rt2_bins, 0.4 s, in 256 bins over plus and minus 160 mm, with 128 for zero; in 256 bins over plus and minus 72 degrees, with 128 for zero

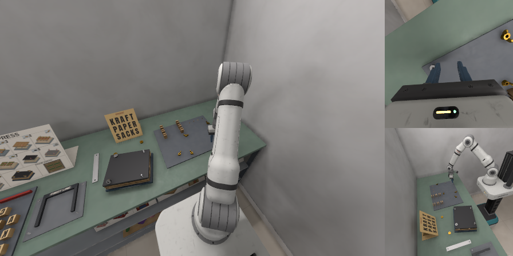R 451 -270 937, -10 5 -99, 37 93 1, 42. Base. Camera -3 116 1644, 64 -29 -71, -42 -91 0

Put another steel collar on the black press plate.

0 129 90 115 127 128 126 158 128 128 128
